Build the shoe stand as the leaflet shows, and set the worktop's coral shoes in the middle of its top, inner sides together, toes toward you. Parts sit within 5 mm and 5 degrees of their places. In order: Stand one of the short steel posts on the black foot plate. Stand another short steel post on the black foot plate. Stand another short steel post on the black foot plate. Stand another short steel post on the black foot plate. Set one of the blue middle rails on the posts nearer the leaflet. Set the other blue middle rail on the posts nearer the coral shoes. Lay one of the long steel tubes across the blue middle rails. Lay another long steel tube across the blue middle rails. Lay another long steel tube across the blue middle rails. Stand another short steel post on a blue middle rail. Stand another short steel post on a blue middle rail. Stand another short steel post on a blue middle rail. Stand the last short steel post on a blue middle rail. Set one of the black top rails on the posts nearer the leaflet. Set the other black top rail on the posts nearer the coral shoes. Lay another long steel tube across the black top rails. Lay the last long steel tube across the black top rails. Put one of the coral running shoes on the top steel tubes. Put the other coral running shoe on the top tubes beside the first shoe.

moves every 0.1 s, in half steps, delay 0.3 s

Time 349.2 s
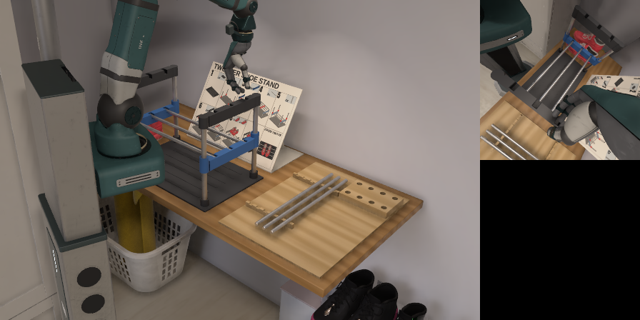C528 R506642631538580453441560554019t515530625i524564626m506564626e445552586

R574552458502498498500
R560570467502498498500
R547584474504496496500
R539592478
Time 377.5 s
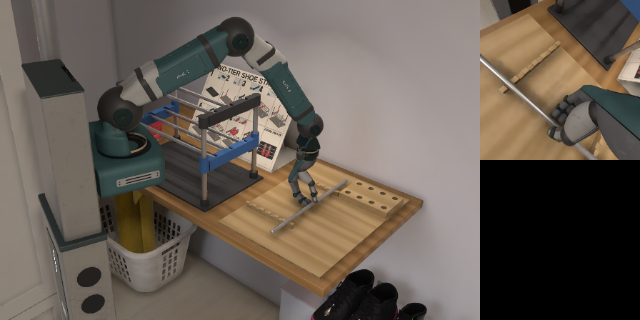C528 R556719598545580460440560553018t515530624i524564626m506564625e498592590

Rt500504500i500494500m500496500
hold
Rt500504500i500494499m500495500
Rt500504500i500493499m500495500
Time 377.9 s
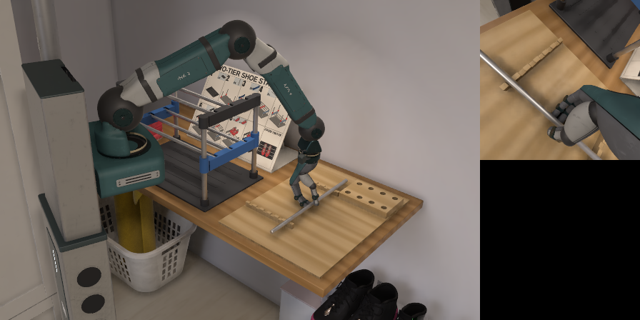C528 R557720598545580460440560553018t515530624i524563626m506562625e499593589

Rt500501500i500499500m501500500
Rt500503499i499498499m500499499
Rt501508497i498496498m500497498
Rt501511496i498494497m499495497
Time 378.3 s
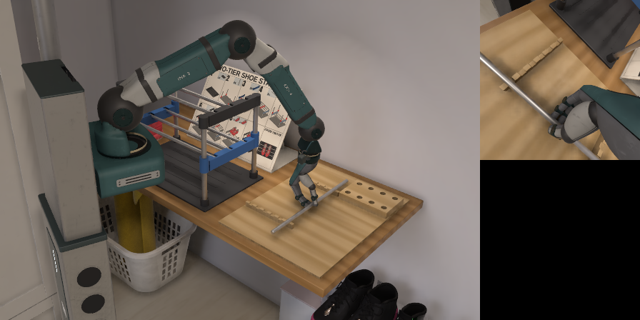C528 R557720597545580460440560553009t515534625i525557626m506558626e499593589

R500498500i499494498
R500484500t501510497m500495498
R500466500
R500444500
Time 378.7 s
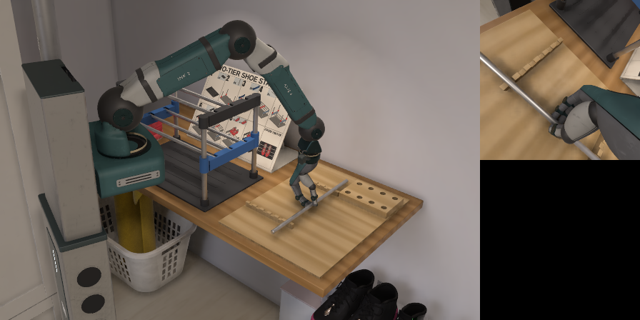C528 R557720597545580460440560553007t515535624i523557625m506558625e499593589

R500426500
R500412500
R500404500
R500398500
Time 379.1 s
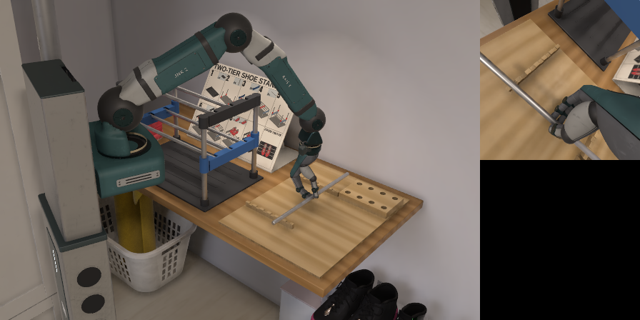C528 R557711597545580460440560553007t516535624i524557625m507558625e496589588

R500398500
R500400500
R502400500
R502398500
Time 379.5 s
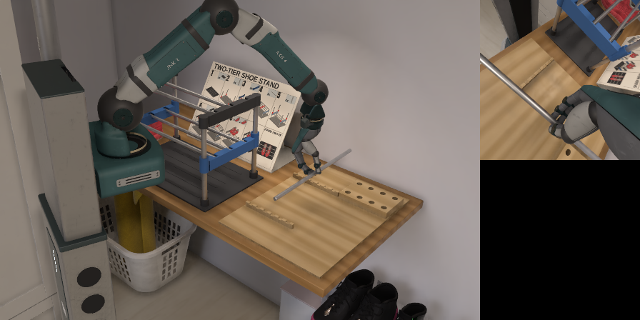C528 R557690598545580460440560553007t516535624i524557625m507558625e488577586

R500398500
R496400502500502500500
R492402508500506500500
R479414519500516502500
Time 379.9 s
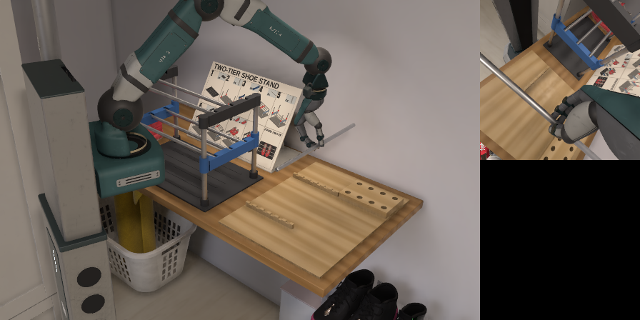C528 R557667598545580460440560553007t516535624i524557625m507558625e479568583

R466428532500528500500
R458456540500534500500
R454480542500536500500
R452494542500536502500
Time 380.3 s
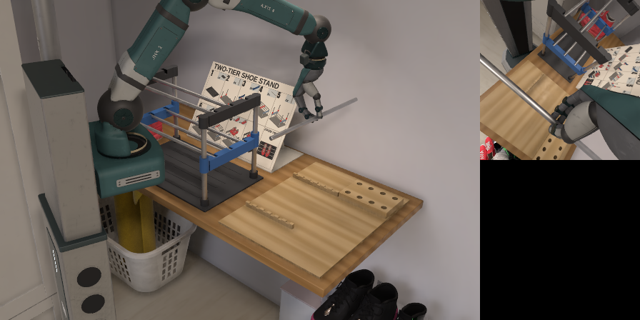C528 R554647600542580456445560558007t516535624i524557625m507558625e471562582

R452498542500536502500
R454498544500536500500
R454498542500536500500
R454498542500536500500
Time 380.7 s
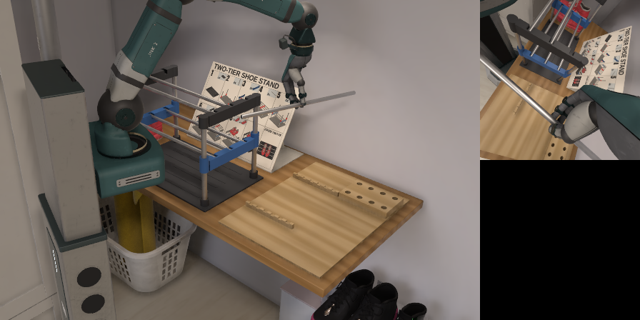C528 R543643609528580447463560571007t516535624i524557625m507558625e465558584

R452498542500536500500
R452498542500536500500
R452498542500536500500
R448498545500536500500
